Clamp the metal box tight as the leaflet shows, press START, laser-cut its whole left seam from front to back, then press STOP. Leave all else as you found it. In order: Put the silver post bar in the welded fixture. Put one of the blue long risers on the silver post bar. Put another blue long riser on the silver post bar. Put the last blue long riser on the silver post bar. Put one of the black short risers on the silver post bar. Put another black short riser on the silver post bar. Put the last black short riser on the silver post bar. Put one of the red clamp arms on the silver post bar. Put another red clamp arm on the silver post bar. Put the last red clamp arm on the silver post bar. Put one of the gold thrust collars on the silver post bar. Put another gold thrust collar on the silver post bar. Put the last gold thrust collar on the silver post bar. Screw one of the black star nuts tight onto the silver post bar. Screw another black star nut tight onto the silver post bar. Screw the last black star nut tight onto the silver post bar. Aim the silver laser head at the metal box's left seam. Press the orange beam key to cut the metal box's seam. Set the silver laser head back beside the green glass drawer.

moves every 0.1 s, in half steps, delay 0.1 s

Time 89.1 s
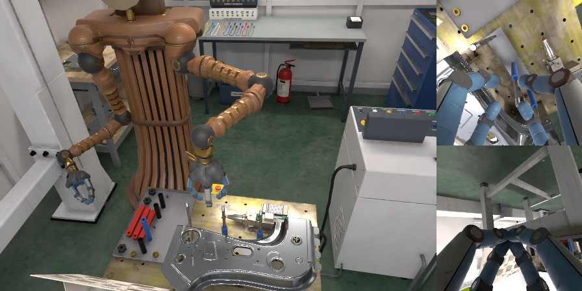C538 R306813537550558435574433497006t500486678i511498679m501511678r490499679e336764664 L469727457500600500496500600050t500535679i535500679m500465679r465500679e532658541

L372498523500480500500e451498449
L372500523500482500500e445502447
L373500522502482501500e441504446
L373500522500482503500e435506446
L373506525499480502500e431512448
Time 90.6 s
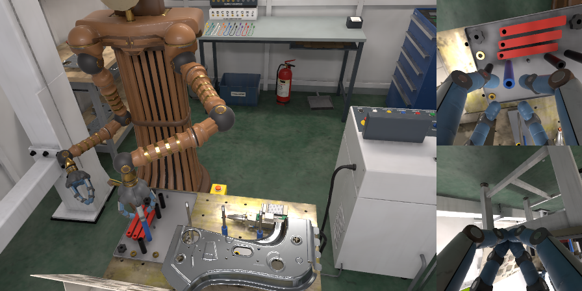C538 R306813537550558435574433497006t500486678i511498679m501511678r490499679e336764664 L399764469500600501461499592050t500535679i535500679m500465679r465500679e491678514

hold
hold
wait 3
L502500501
hold
L502498501
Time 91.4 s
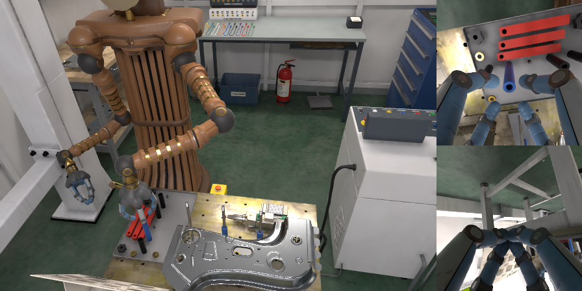C538 R306813537550557435574433497006t500486678i511498679m501511678r490499679e336764664 L399766469500600500461500592050t500535679i535500679m500465679r465500679e492679515

L502498501
hold
Li499500500r501500500
L500512503t500496500i495500500m500505500r506500500
L500532503
L502548501t500496500i495500500m500505500r506500500e493520502
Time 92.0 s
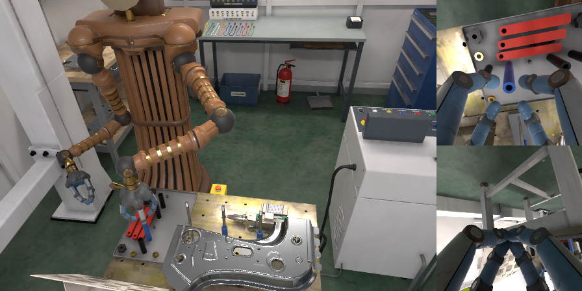C538 R306813537550557435574433497006t500486678i511498679m501511678r490499679e336764664 L400769469500600501461499592044t500532679i531500679m500468679r469500679e492682515

L502552501t500496500i494500500m500505500r506500500
L499546502t500496500i494500500m500505500r506500500
L500540503t500496501i494500500m500505500r506500500
L500524503t500496501i494500500m500505500r506500500
L500510503t500495500i494500500m500505500r506500500
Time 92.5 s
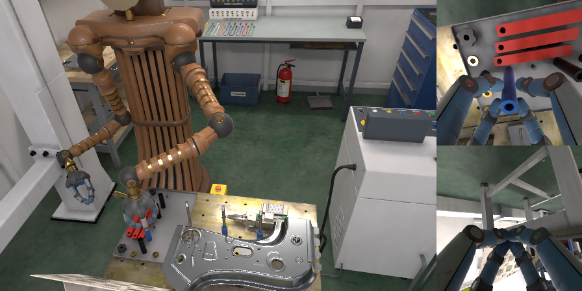C538 R306813537550557435574433497006t500486678i511498679m501511678r490499679e336764664 L400781469500600501461499592032t500526679i524500679m500475679r477500680e490687516

Lt500494500i494500500m500505500r506500500
Lt500494499i494500499m500506499r507500499
Lt500494500i499500499m500506500r502500499
Lt500494500m500501500
Lt500498498i493500496m500505497r508500496
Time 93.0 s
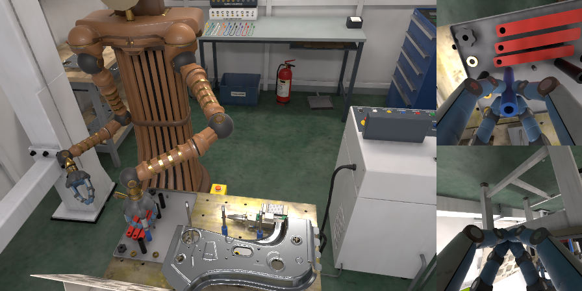C538 R306813537550557435574433497006t500486678i511498679m501511678r490499679e336764664 L400781469500600500461500592021t500519680i521500680m500479680r480500680e490688516

Lt500494496i485500494m500512493r515500493
Lt500490493i480500490m500519489r521500489
Lt500489493i479500489m501519489
L500482500i480500489m501518490r520499489
L500458500r520498489
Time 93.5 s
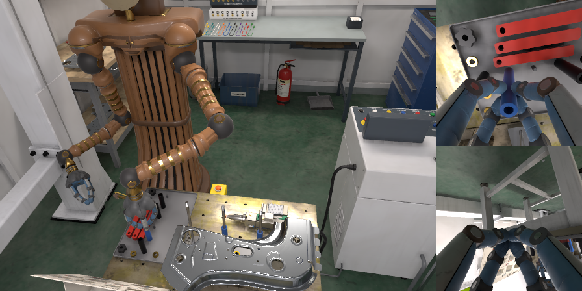C538 R306813537550557435574433497006t500486678i511498679m501511678r490499679e336764664 L400780469500600500461499592018t500518678i519500679m499481679r482501680e490687516

L499434502e508462493
L500418503e509452492
L502398501e509446492
L499380502e505442491
L499370502e506434492
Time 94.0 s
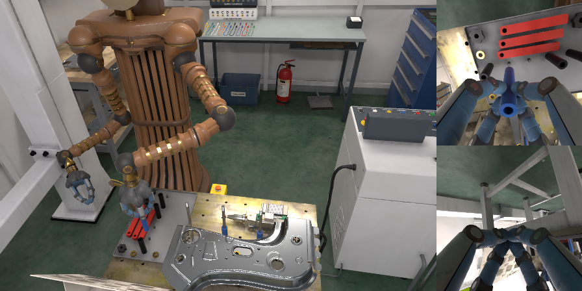C538 R306813537550557435574433497006t500486678i511498679m501511678r490499679e336764664 L400756469500600500461500592018t500518678i519500679m499481679r482501680e493674514

L500368500e505434494
L502366501e498432493
L502366501e495426493
L506368499e498428499
L514368498e505436504
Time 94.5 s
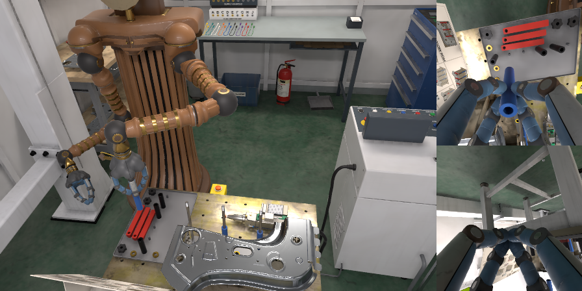C538 R306813537550557435574433497006t500486678i511498679m501511678r490499679e336765664 L400720469500600500461500592018t500518678i519500679m499481679r482501680e495654514

L539378493e520440513
L570396486t500490495i480501489m502518490r520497489e534448522
L596424482e555468533
L616450479e563478540
L625474477e568494543
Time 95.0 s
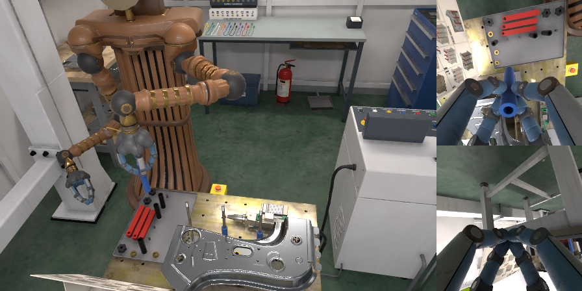C538 R306813537550557435574433497006t500486678i511498679m501511678r490499679e336764664 L421695465499600500461500592018t500518678i519500679m500481679r482500679e507642521

L628484474498498499500e565500547
L617488478e553502539
L599490484e542502534
L571492487e529496525
L545496492e514498514
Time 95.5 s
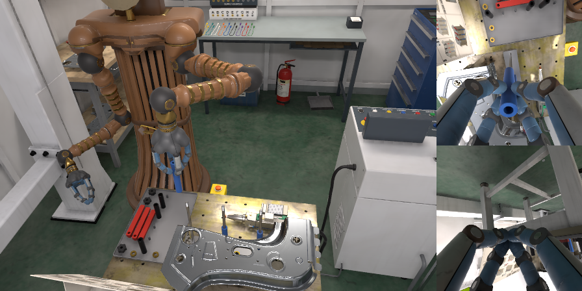C538 R306813537550557435574433497006t500486678i511498679m501511678r490499679e336764664 L451693459499600500461500592018t500518678i519500679m500481679r482500679e522643532

L522494497e505500504
hold
L499498502
hold
hold
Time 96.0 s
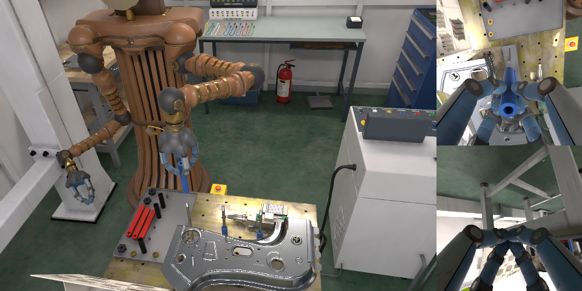C538 R306813537550558435574433497006t500486678i511498679m501511678r490499679e336764664 L454693458500600500461500592018t500518678i519500679m500481679r482500679e523643533

hold
hold
Rr504500498 L496496505
Lm502518490r520496489
hold
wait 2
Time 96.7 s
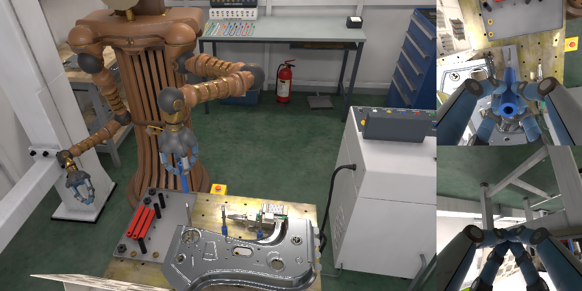C538 R306813537550558435574433497006t500486678i511498679m501511678r489499679e336764664 L453693458500600500461500592018t500518678i519500679m500481679r482500679e523643533

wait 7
L495518503
Rr504501498 L493538505
L495548503
L495548503
L495538503e498520496
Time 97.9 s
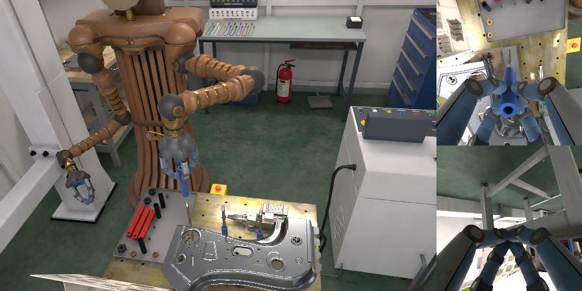C538 R306813537550558435574433497006t500486678i511498679m501511678r489499679e336764664 L453701458500600500461500592018t500518678i519500679m500481679r482500679e523649533

L495526503e500508500
L498516503e500506500
L498510503
L499506502
L499508502
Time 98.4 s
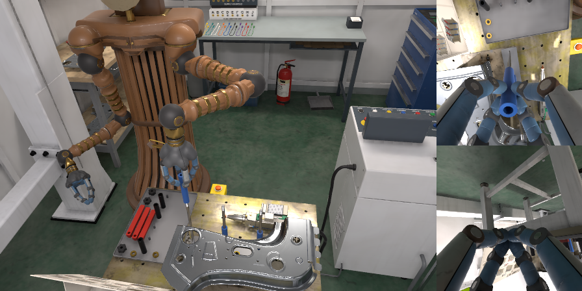C538 R306813537550558435574433497006t500486678i511498679m501511678r489499679e336765664 L452708458500600500461500592018t500518678i519500679m500481679r482500679e524651533

L498512503
L498514503
L500510503
hold
L498496503i480499489r519497490
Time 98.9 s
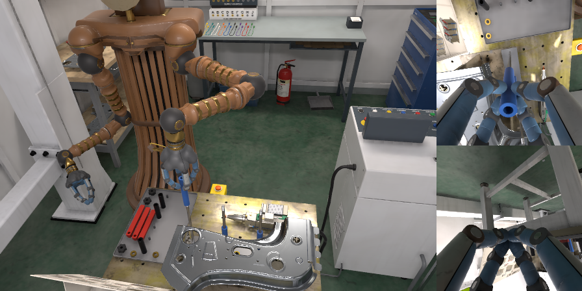C538 R306813537550558435574433497006t500486678i511498679m501511678r489499679e336765664 L452712458500600500460500592018t500518678i519500679m500481679r482500679e524653533

hold
hold
hold
L499524502
L499552502500500497500t500492496i483500491m502516491r516497491
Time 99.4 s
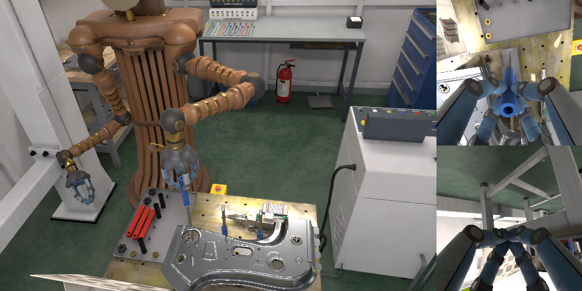C538 R306813537550557435574433497006t500486678i511498679m501511678r489499679e336765664 L452714458500600500461500592018t500518678i519500679m500481679r482500680e524654533

L498568503497500490500t500493496i484500491m502515492r515497492e493524492
Re501498496 L495572503492500481500t500494497i485500492m501514493r514497493e487514487
L493572505488500473500m501513493e476508481
Re500500497 L492572507486500469500i486500493r513497493e468508472
Re498502499 L492572504486502466500t500495497m501513493e459508468
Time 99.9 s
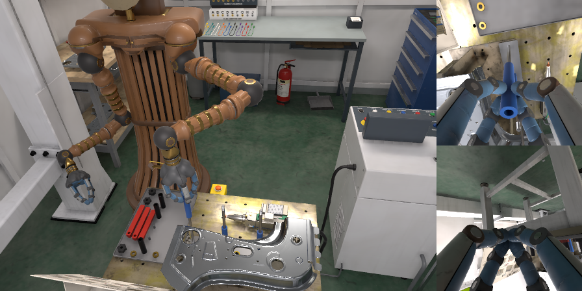C538 R306813537549557435574433497006t500486678i511498679m501511678r489499679e336764664 L452734459519598493462514591019t500518678i519499679m500480679r481500680e519659529

Re497502500 L492574504485502465500i487500494e453512463
L493572505485500465500e444518461
Re501502496 L493572505486500466500t500495498i488500494e441522461
L495576503488500473500m501513493e443530465
L496580505491500480500e457538476
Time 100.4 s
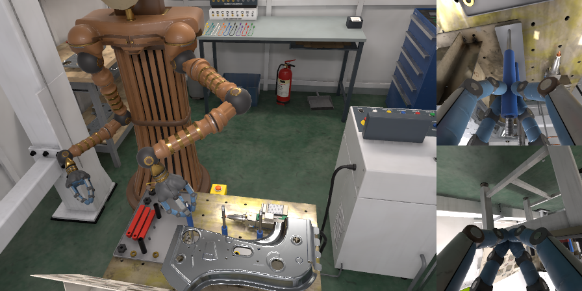C538 R306813537550558435574433497006t500486678i511498679m501511678r489499679e336764664 L451755459546587482470535589020t500518678i518499679m500479680r479499681e506665520

L499578504494500488500e464546484
L500580503i490500495m500514492r516499492e475552493
L500574503e484542498
L502562501
L502546501
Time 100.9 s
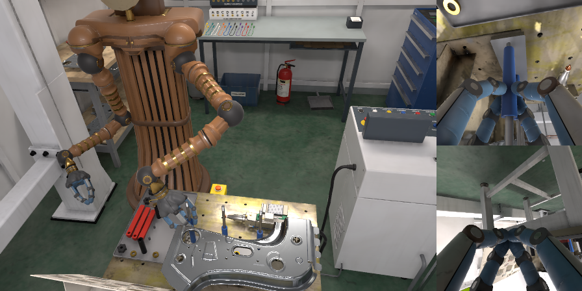C538 R306813537550558435574433497006t500486678i511498679m501511678r489499679e336765664 L451776459551584480471538588020t500518678i518499678m500479680r479498681e500676518

L500536503
L500522503t500496498i491501497m500515492r517500491
hold
Li493503498r518502491
Lt500495497i490503495m501513493r517503491
hold
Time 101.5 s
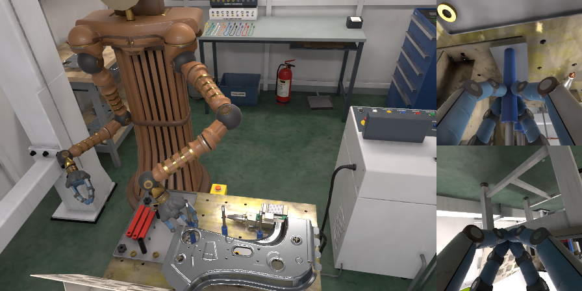C538 R306813537550557435574433497006t500486678i511498679m501511678r489499679e336765664 L451780459551583479472539587020t500518677i517497678m499478680r478497682e499679518

Lt500497498i493502497m501509496r511502494
Lt500499500i499500500m500502499r503500499
Lt500501500i501500500m500499500r500499500
Lt500502501i502500501m500499500r499500500
L500494503502500501500t500502500i502501500m500498500r499500500
L495468503502500504500t500503500i502501500m500498500r498500500
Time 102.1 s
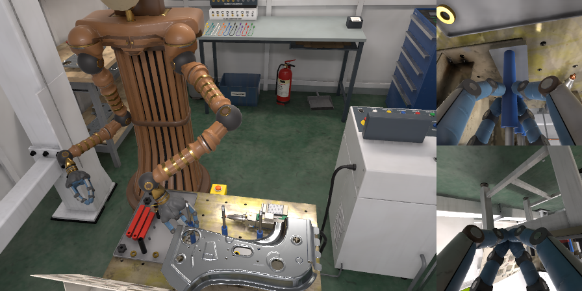C538 R306813537550558435574433497006t500486678i511498679m501511678r489499679e336765664 L451781459551584480472538588025t500520678i519497678m499476680r476497682e499679518

L491442505504500508500t500507500i508501500m500494499r492501499e516466502
L487426507504500511500t500513501i514502500m501490499r489502498e520458503
L485418506506500512500t500512501i514502501m501489499r489502497e525458507
L488416506508500516500m501493500r494502498e527464511
L493406502510498523500m501498500e538464520
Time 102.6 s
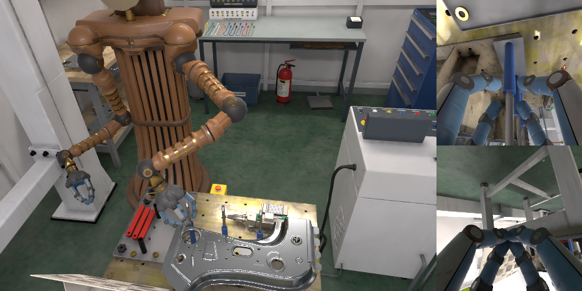C538 R306813537550557435574433497006t500486678i511498679m501511678r489499679e336764664 L448762460541590483468531589049t500534679i533499679m500465679r465499679e506669520

L499388502514500534500r500501500e554464532
L502374504518500545500i501501500m500501500e565468544
Re498506499 L497370513521500550500e564478548
L485386532520500546500e549488539
Re500504497 L457430568512500527500
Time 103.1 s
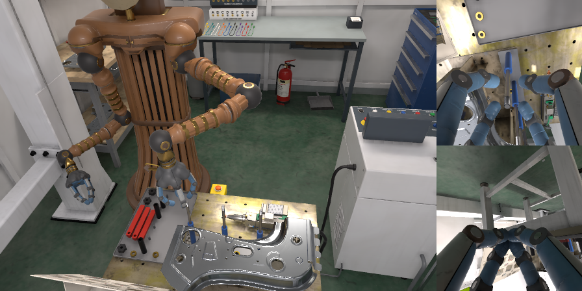C538 R306813537550558435574433497006t500486678i511498679m501511678r489499679e336765664 L445730464504600498461503592050t500534679i535500679m500465679r465500679e522661532

L433470600
L422492614
L422504617
L424508616
L427520615e473520479
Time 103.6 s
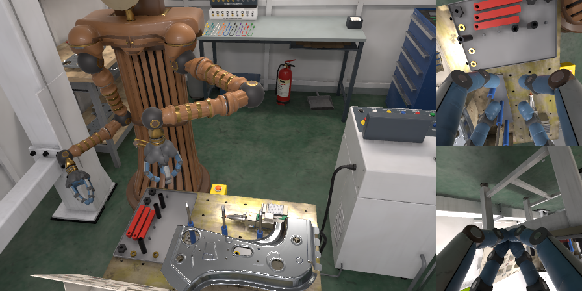C538 R306813537550557435574433497006t500486678i511498679m501511678r489499679e336764664 L426727493500600499461501592050t500534679i535500679m500465679r465500679e522662531

L430542608e470528476
L437568596e467544477
L450594576e470564484
L465612554e477574494
L481624531e483578505
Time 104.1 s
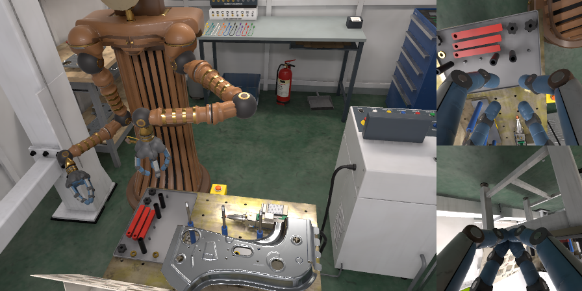C538 R306813537550558435574433497006t500486678i511498679m501511678r489499679e336764664 L411749516501600500461500592050t500534679i535500679m500465679r465500679e514675526

L490626515e493574512
L497612508e496562515
L500590503e497546513
L502562501e498534512
L500536503e499520507
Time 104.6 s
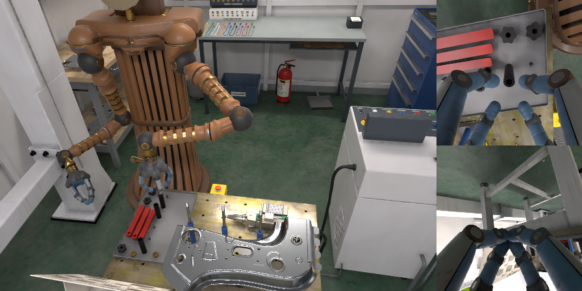C538 R306813537550558435574433497006t500486678i511498679m501511678r489499679e336764664 L410777517500600501461500592050t500534679i535500679m500465679r465500679e511691529

L499514502
hold
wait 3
L502500501
hold
hold
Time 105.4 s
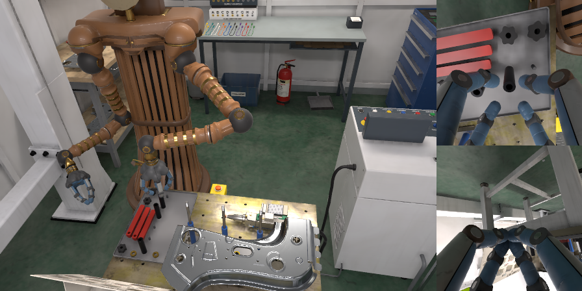C538 R306813537550557435574433497006t500486678i511498679m501511678r489499679e336764664 L410779517500600500461500592050t500534679i535500679m500465679r465500679e512692530

L500498500
L500502500t500497500i496500500m500504500r504500500
L502516501t500495500i495500500m500505500r505500500
L500532503i495500500m500505500r506500500
L500540503t500495500i494500500m500506500r506500500
L500540503t500496500i495500500m500506500r506500500
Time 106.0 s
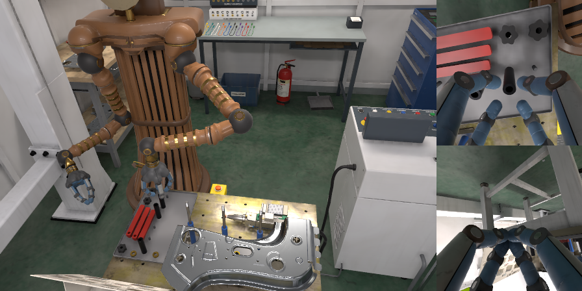C538 R306813537550557435574433497006t500486678i511498679m501511678r489499679e336764664 L410784517500600500461500592040t500530679i531500679m500470679r470500679e511695531

L500534500t500496500i494500500m500506500r506500500e498514503
L499524502t500495500i494500499m500506499r506500499e497508500
L499510502t500495500i494500499m500506499r506500499
Lt500495500i495500500m500506500r506500500
L502500501t500495500i496500500
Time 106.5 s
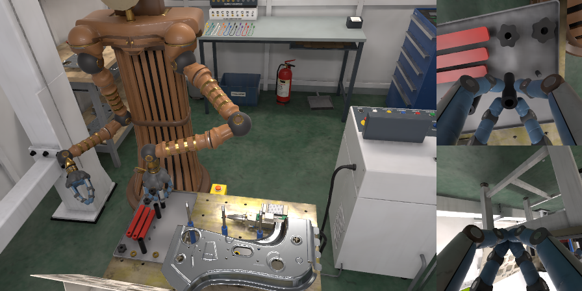C538 R306813537550557435574433497006t500486678i511498679m501511678r489499679e336764664 L410791517500600500461500592025t500523679i522500678m500478679r478500679e510698531

Lt500495500i496500500m500505500r505500500
Lt500499500i499500500m500502499r502500499
Lt500496497i492500496m500509495r509500495
Lt500491494i486500492m500515491r515500491
Lt500488492i482500489m500519489r519500489
